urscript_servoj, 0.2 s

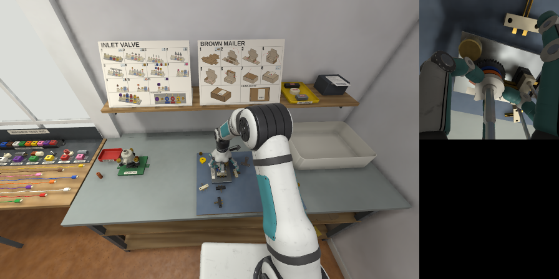R joints -14 43 97 -1 40 -133, 602 134 65, -1 -1 -100, -85 53 0, 36, tips 0 -24 133, 93 -30 143, 16 22 133, -16 21 133, -100 -32 140. Torso joints 758. Base. Camera 24 189 857, 71 1 -71, 2 -100 0
servoj([-0.2445, 0.7592, 1.6918, -0.0144, 0.7004, -2.3258])
rq_move(197)
set_thumb([0.000, -0.024, 0.133])
set_index([0.093, -0.030, 0.143])
set_middle([0.016, 0.022, 0.133])
set_ring([-0.016, 0.021, 0.133])
set_little([-0.100, -0.032, 0.140])
set_torso([0.758])
set_base([0.000, 0.000, 0.0000])

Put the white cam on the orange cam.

servoj([-0.2444, 0.7587, 1.6927, -0.0143, 0.6994, -2.3260])
rq_move(222)
set_thumb([0.000, -0.021, 0.131])
set_index([0.092, -0.030, 0.144])
set_middle([0.015, 0.019, 0.132])
set_ring([-0.015, 0.019, 0.131])
set_little([-0.102, -0.033, 0.139])
